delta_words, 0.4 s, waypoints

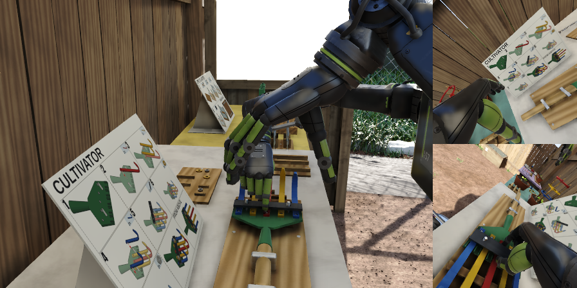R 110 390 845, 5 100 -2, -15 -1 -99, 13, tips 16 27 124, 16 66 126, 7 45 63, -10 43 56, -22 42 51. L 82 179 479, 0 100 0, 99 0 -16, 96, tips 15 12 123, 21 -106 124, 4 -106 125, -13 -107 122, -28 -104 102. Base. Camera 451, 0 28 96, 100 1 0

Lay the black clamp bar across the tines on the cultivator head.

R left 1 up 18 cw 2 open 10t500494500i500508499m499499506r500497503l500499504 L right 0 tipaway 0
